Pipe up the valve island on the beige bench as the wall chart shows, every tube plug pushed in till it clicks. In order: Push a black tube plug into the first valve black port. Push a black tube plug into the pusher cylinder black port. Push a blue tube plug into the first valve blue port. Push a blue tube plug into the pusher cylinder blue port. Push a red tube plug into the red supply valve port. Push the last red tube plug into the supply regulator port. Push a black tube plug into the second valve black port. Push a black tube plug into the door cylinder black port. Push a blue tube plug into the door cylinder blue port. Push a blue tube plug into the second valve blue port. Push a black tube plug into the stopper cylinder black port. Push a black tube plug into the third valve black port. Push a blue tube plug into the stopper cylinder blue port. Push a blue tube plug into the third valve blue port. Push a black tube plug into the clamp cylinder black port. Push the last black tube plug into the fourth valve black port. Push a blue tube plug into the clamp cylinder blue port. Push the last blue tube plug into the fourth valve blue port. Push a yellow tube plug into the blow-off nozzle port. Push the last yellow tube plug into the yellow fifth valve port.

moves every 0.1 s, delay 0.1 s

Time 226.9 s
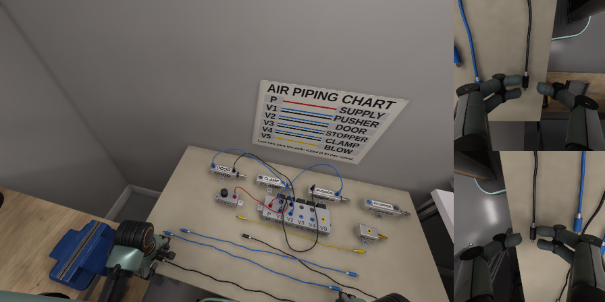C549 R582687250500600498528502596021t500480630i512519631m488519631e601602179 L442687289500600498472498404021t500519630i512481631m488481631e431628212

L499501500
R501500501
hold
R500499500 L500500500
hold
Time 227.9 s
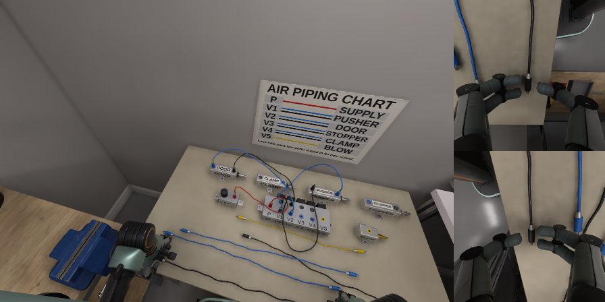C549 R583690251500600500535500594021t500480630i512519631m488519631e598604178 L442691290500600500469500405021t500519630i512481631m488481631e433629212

R500511500 L500511501
R499509499 L500510500
R499505499
hold
hold
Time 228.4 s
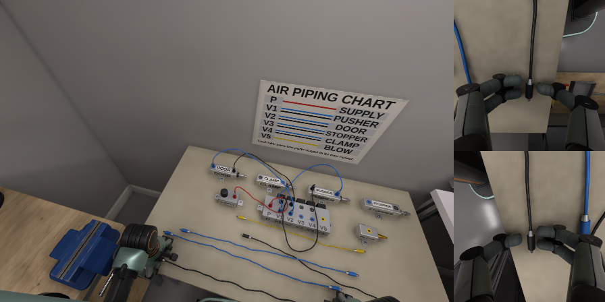C549 R583694251500600501535499594020t500481629i512518630m488518630e594606178 L442694291500600500469500405020t500519629i512482630m488481630e433629212

Rt500504501i500496501m500496501 Lt500497501i500504501m500504501
hold
Ri500496501m500496501 Lt500497500i500505500m500505500
Rt500503500i500495500m500495500 Lt500497500i500505500m500505500
Ri500495500 Lt500497500i500505500m500505500
Rt500503500i500495500m500495500 L500503499m500504501
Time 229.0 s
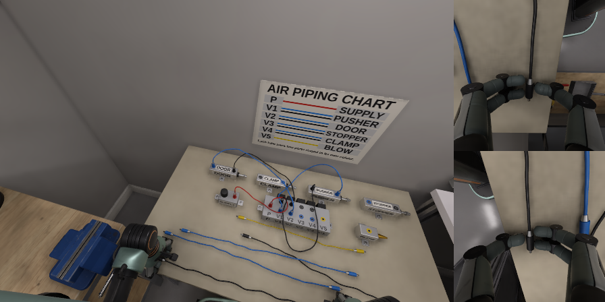C549 R582694251500600501535499594009t500486629i512512630m488512630e594606178 L442694291500600500469500405010t500515629i512488630m488488630e433629212

Rt500498501i500496501m500501501 Lt500497501i500504501m500504501
Rt500499501i500501501m500501501 Lt500502501i500504501m500499501
Rt500504497i500497498m500496498 Lt500499499i500501499m500501499
Rt500511493i500492495m500491495 Lt500492495i500505496m500507496
Rt500516490i500488493m500487493 Lt500486491i500509494m500511494
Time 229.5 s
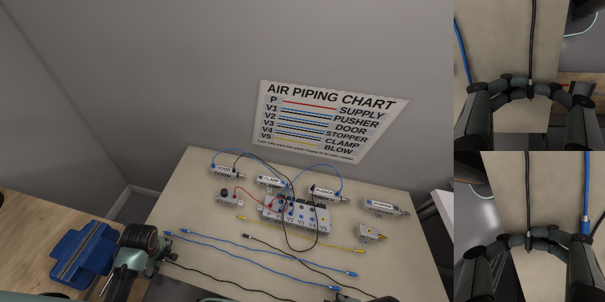C549 R582694251500600501535499594007t500486628i512510629m488511629e594606178 L443694291500600501469500405007t500515629i512491630m488489630e433629212

Ri500488493 Lt500484490i500512493m500513493
R499495500i500488494m500487494 L499499499t500485491
R497483500500500501500t500514492 L500493498i500512494
R495471504501500503500i500487493 L502487499499500499500m500514493
R492467510503500507500t500515491m500486493 L503483499499500497500i500513493
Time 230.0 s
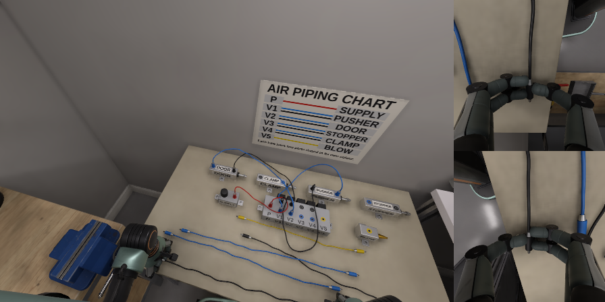C549 R582689251499600501535500594004t500489628i512508629m488510630e601602179 L443692290500600500469500405004t500512627i512491629m488490629e433629212

R490466514503500509500 L503481499499500497500
R489465519503500510500 L504479499499500496500
R486463531504500510500 L505476499498499494500
R484462541504500510500 L505473500497497493500
R483461547504500511500 L503471501497496493500
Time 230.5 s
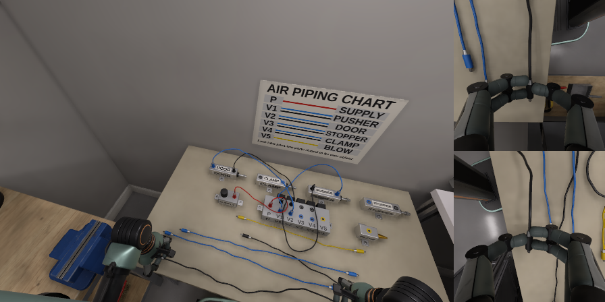C549 R575670263482598508535499594003t500489628i512508630m488510630e626586198 L445681290508600498470500405003t500512628i512492629m488490630e426628214

R486464548504500511500 L502471501498494493500
R490467550504501512500 L502472501498493493500
R496471553506504514500 L502471502499492493500
R505477556508507517500 L502471503499492493500
R513486556509508519500 L503472505499491493500
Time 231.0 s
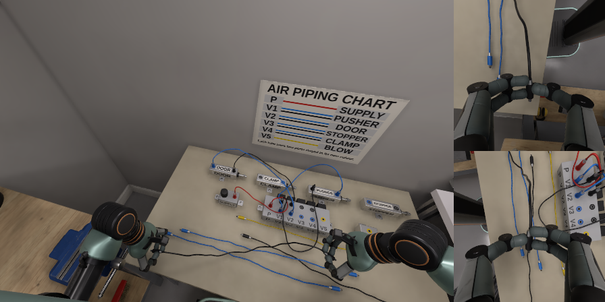C549 R571651294458589519540500592003t500489628i512508630m488510630e629590212 L448663291522597497484500401003t500512628i512492629m488490630e408625220

R521494556511510520500 L504473508499490492500
R522501554513511522500 L505476511499489491500
R516507551515510524500 L506481513499488490500
R504513546516506525500 L507486516500489490500
R490518539517501526500 L507491520501489490500
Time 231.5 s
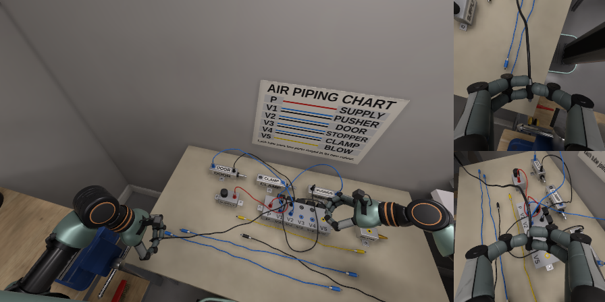C549 R579650321433561543554500584003t500489628i512508630m488510630e618608219 L450652297536593501502500400003t500512628i512492629m488490630e390615230

R480525532516498524500 L508496522501490490500
R481533523512498518500 L508499521501493491500
R485537515509498513500 L507500519501495492500
R491532506505499507500 L505500514501497494500
R496525501502500502500 L504501509501498496500
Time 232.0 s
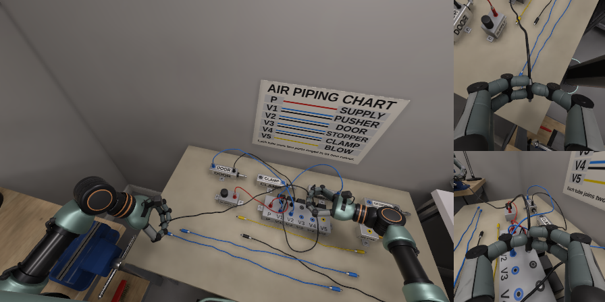C549 R570665336416522550551500586003t500489628i512508630m488510630e596625236 L455650308550586508516499401003t500512628i512492629m488490630e391617234

R500513499500500500500 L503500503
R500503498 L501499500501500500500
L500499499
hold
hold
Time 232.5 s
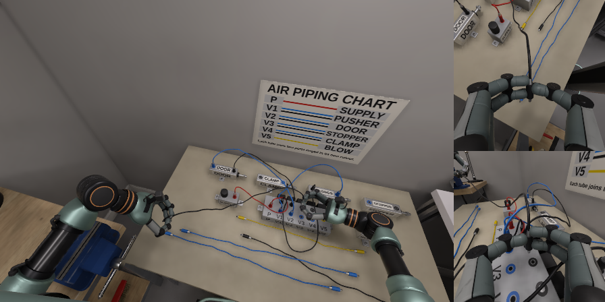C549 R570671336416521550551500586003t500489628i512508630m488510630e594625239 L456651310552585509517500402003t500512628i512492629m488490630e393618234

Lt500485491i500513493m500514492
hold
R501499498 L500499498
hold
hold
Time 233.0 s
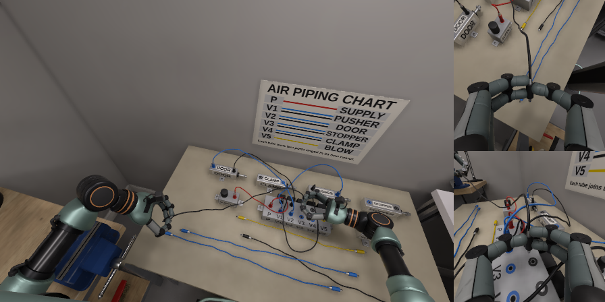C549 R570671336416521550551500586003t500489628i512508630m488510630e594625238 L456651310552585509517500402003t500512628i512492630m488490630e393618234

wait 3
R500500500
R502506501
R504512503
R502511502
R500507500
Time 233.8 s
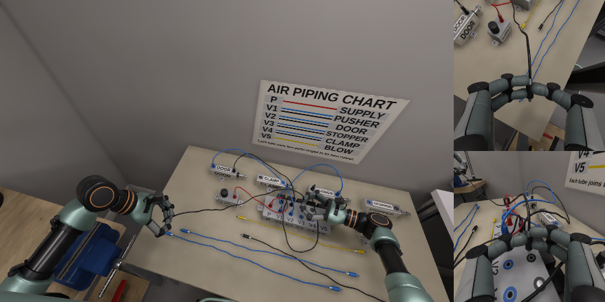C549 R571674337416521550551500586003t500489628i512508630m488510630e593625243 L456651310552585509517500402003t500512628i512492630m488490630e393618234

R500505499
R500505498
R502504497
R504503496
R506504494
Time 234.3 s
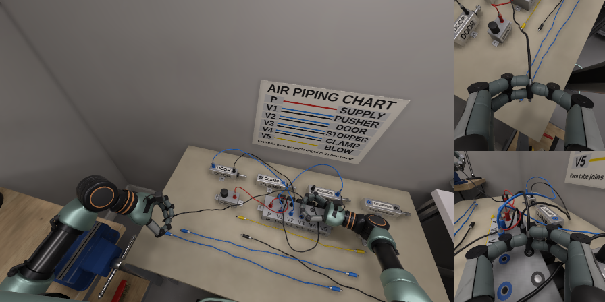C549 R572677336416521550551500586003t500489628i512508630m488510631e593625244 L456651310552585509517500402003t500512628i512492630m488490630e393618234

R506504493t500516489i500486492m500485491 L500499499
hold
R504503496
hold
hold
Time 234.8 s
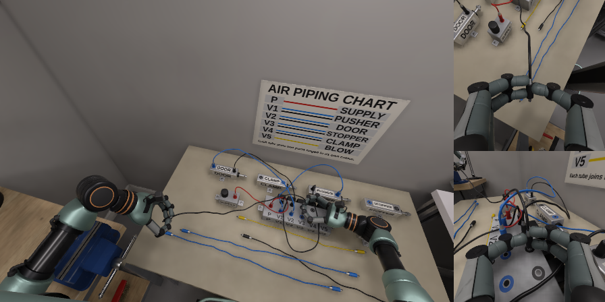C549 R573677335416520550551500586003t500488629i512508629m488510632e594625244 L456651310552585509517500402003t500512628i512492630m488490630e393618234

hold
hold
hold
hold
hold
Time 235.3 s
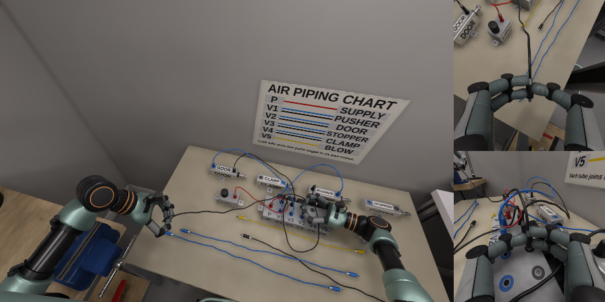C549 R573677335416520550551500586004t500488629i512508629m488510632e594625244 L456651310552585509517500402003t500512628i512492630m488490630e393618234

R503506496
R503508496
R503509496
R503510496
R502511497
R501509498
